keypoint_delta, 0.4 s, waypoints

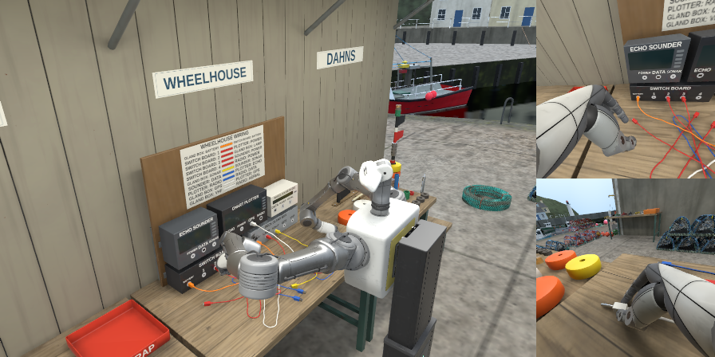R 351 1153 1913, 30 77 57, 88 0 -47, 2, tips 16 37 134, 18 63 135, 7 48 78, -11 43 70. L -166 916 1250, 12 91 41, 96 -1 -26, 16, tips 15 -28 134, 16 -74 136, 6 -47 80, -11 -43 71. Base. Camera 1168, -1 38 92, 100 3 0

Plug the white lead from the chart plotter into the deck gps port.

R500477501505501497497501501t501517495i503483494m500500495r500500496 L500500500496500501504500499t500500500i500500500m500500500r500500500 B500500500
